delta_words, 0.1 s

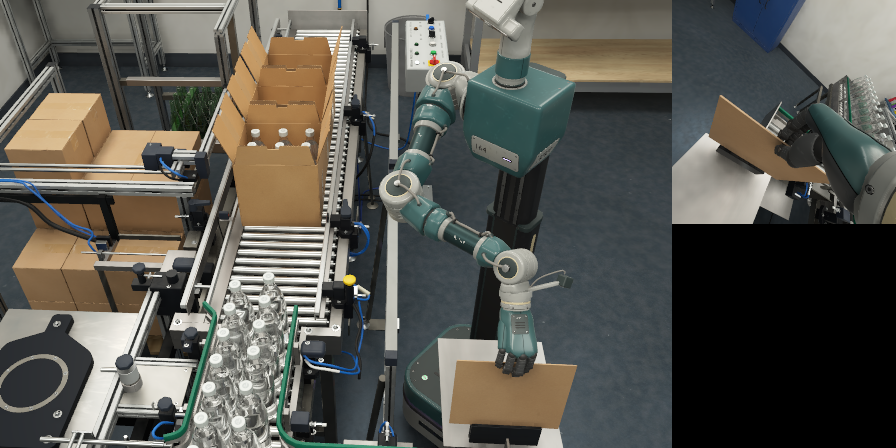R 353 1165 889, 0 100 0, -1 0 -100, 0, tips 15 41 124, 22 53 126, 4 52 125, -14 51 122, -27 50 109. Base. Camera 1436, -2 65 76, 100 3 0

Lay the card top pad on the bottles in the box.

R left 34 up 21 away 27 tipaway 4t505536479i497479489m501491495r502492496l500500500 B500500500
